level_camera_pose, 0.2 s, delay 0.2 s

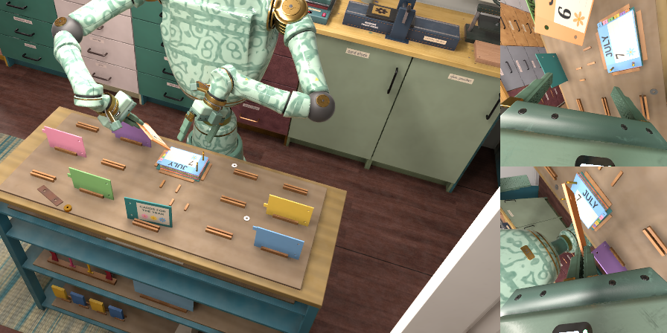R -267 967 1095, 54 76 36, -60 64 -48, 3. L -79 961 1040, -38 87 -31, 68 49 54, 110. Base. Camera 1166, 7 72 69, 100 -10 0
R433742524554576536440564452003 L480740510462587469568549554110 B500500500

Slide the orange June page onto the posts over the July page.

R448743514567565535442576470000 L466743512444577470569563535110
